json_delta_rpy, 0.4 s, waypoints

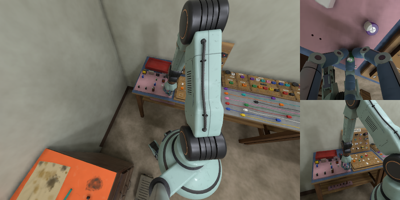R 340 -202 13, 0 0 -100, -74 -68 0, 9, tips 0 -12 146, 12 6 146, -10 6 146. Base. Head -32 61. Camera 29 175 728, 41 -26 -87, -53 -85 0

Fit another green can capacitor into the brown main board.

{"arm": {"position": {"x": -8.8, "y": -8.7, "z": 25.4}, "rotation": {"roll": -0.3, "pitch": -0.5, "yaw": 0.0}, "grip": 0.00, "thumb": {"thumb_x": 0.0, "thumb_y": 5.8, "thumb_z": -3.0}, "index": {"index_x": -6.9, "index_y": -4.0, "index_z": -3.0}, "middle": {"middle_x": 7.8, "middle_y": -4.9, "middle_z": -4.1}}, "base": {"forward": -0.8, "left": -0.1, "turn_left": 0.0}, "head": {"pan": 0.0, "tilt": -0.1}}
